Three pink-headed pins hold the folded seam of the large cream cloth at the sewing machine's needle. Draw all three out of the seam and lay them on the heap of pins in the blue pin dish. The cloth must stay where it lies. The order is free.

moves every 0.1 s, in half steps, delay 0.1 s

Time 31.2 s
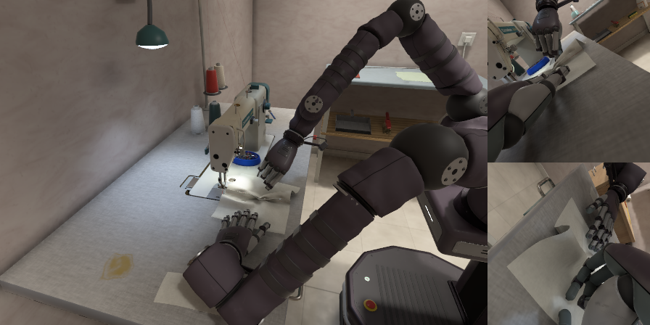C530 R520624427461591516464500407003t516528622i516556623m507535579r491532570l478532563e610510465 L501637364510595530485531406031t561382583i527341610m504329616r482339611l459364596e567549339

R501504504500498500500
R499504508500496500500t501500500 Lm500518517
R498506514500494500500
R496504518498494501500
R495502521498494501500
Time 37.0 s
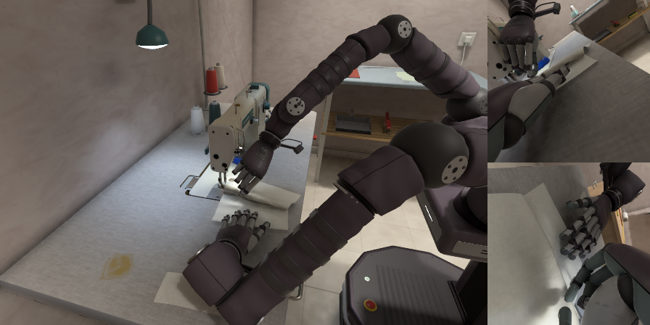C530 R499618415449585511479500402000t517530622i517553623m507535580r491533570l478532562e602520459 L501636364510595530485531406030t561382583i527341610m504332618r482339611l459364596e568548339

R589440561500508497500 L515440517487490499500m500517515
R591448580499508496500 L525426538487480499500m500510509
R586460598 L538426559487470499500m500503503
R577470609499504498500 L546440573487462499500m501491493
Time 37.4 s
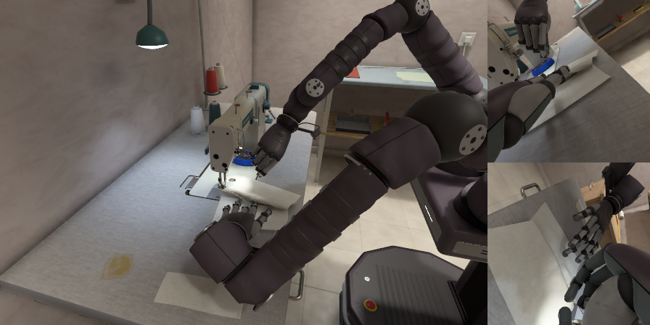C530 R513609425450586513475500403000t517530622i517553623m507535580r491533570l478532562e613507466 L503627367508596525492526404022t561382583i527341610m504348633r482339611l459364596e571537341

R570478617e562468581 L551454577487458499500m501487488
R564480619499502498500e561474580 L553460580486456498500m501488489
R559482615e560480572 L553460580487456499500m500490489
R555484606e557486568 L553462580487458499500
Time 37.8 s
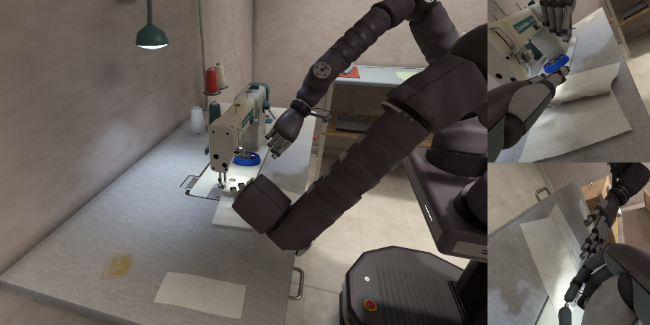C530 R524605444451586513473500404000t517530622i517553623m507535580r491533570l478532562e624501480 L511619379504598519516519403029t561382583i527341610m505334621r482339611l459364596e582517345

R547488592 L551464577489458498500
R536488570 L549466573489460498500
R523492542 L543470563490464500500
L535474551493472500500
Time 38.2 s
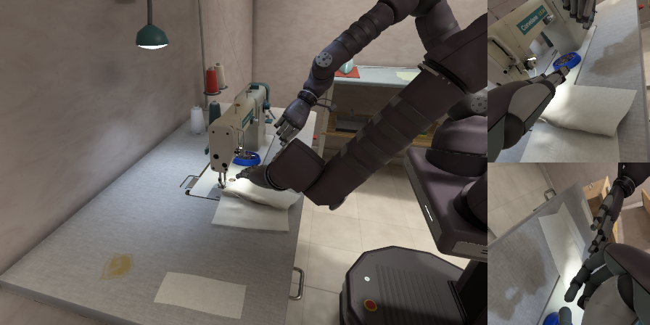C530 R532603459451586513473500404000t517530622i517553623m507535580r491533570l478532562e633499490 L519613392501599513539512409031t561382583i527341610m504330616r482339611l459364596e594503347

L524484532496484501500
L513492515497492500500
hold
hold
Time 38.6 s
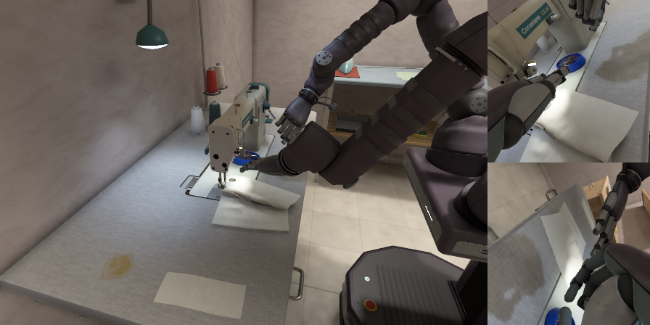C530 R532602460452586513473500404000t517530622i517553623m507535580r491533570l478532562e635498491 L522611397500599510548509413031t561382583i527341610m504330616r482339611l459364596e600498348

L500498500
hold
Lt505503501i500503503m500500501
Lt524526514i498514513m500510509r500503504l500500501
Lt526562536i496526520m500526519r502516514l503504506
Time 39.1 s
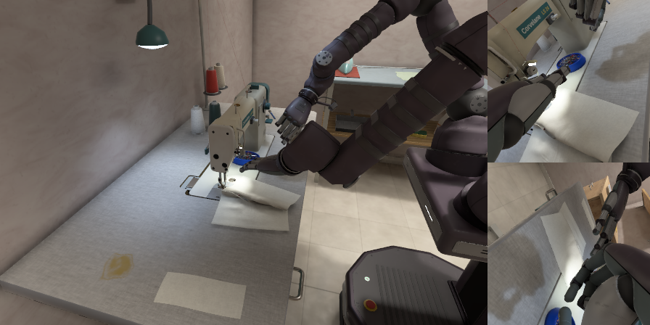C530 R532602460452586513473500404000t517530622i517553623m507535580r491533570l478532562e635498491 L522611397500599510548509413032t564383584i527343612m504330616r482339611l459364596e600498349

Lt497596551i495538524m500541521r504529518l508513514
Lt443611542i496533517m500546514r504534517l510516516
Lt430585520i498523510m500534506r503531511l509516514
Lt454545501r502521506l506510508
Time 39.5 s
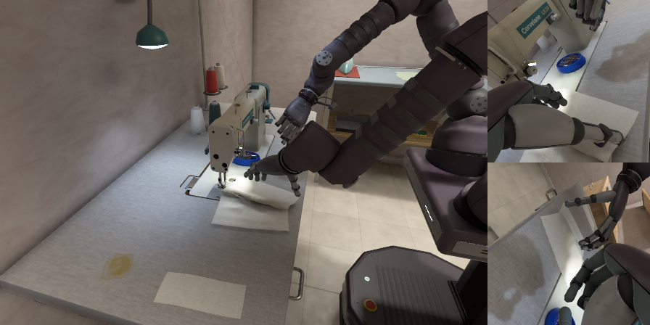C530 R532603460452586513473500404000t517530622i517553623m507535580r491533570l478532562e634498491 L522611397500599510548509413098t551494642i521384639m504379640r486373631l467378611e600498349

Lt481518495i500504501m500506500r501512503l503507504
Lt493506498l501505503
hold
Lt497501500l500503502
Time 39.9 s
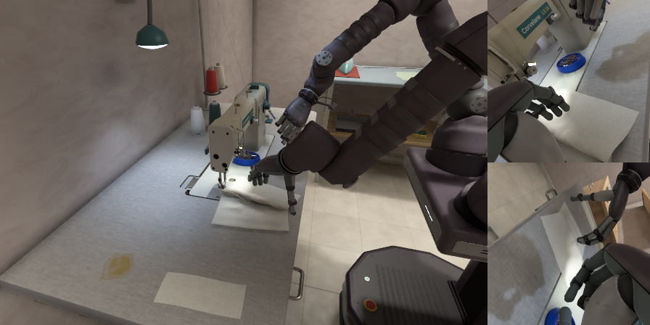C530 R532603460452586513473500404000t517530622i517553623m507535580r491533570l478532562e634498491 L522611397500599510548509413114t517525637i521391641m504390640r487389636l472387617e600498349

Ll500501501
L502498506500496500500t499489502i500512500m500512500r500512500l501511503
L501498519497488500500t500486502
L498496538497478500500t500485501i500511500m500512500r500512500l501511501
L497496557494466499500t500486500i500512500m500512500r500512500l500511499
